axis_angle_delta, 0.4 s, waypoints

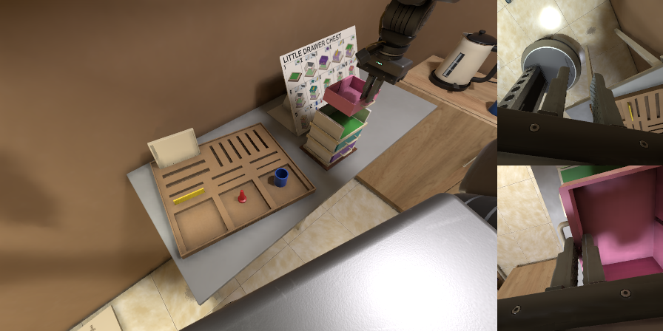R 470 -569 253, 0 0 -100, 98 21 0, 7. L 399 384 348, 0 0 -100, 87 -50 0, 26. Base. Camera 118 -32 641, 55 -26 -79, -42 -91 0

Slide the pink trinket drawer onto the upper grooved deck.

right position: 0.1 -0.2 -1.3; rotation: -0.73 -0.67 -0.09 0.3; gripper: 0.0
left position: 0.0 0.0 0.0
